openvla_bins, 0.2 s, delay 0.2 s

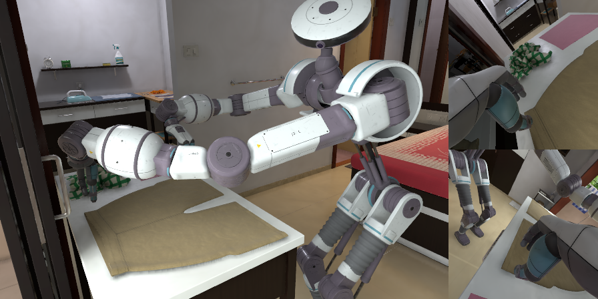R -163 53 1377, 7 97 24, 54 16 -83, 50, tips 21 23 153, 30 93 154, 6 93 155. L -458 149 1073, 4 95 30, 54 24 -81, 50, tips 22 -23 153, 30 -93 155, 6 -93 155. Base. Camera 1394, -3 -95 -30

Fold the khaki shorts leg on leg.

128 138 132 129 128 129 106 128 128 128 128 128 128 128 128 128 128 139 131 128 128 128 107 128 128 128 128 128 128 128 128 128 128 128 128
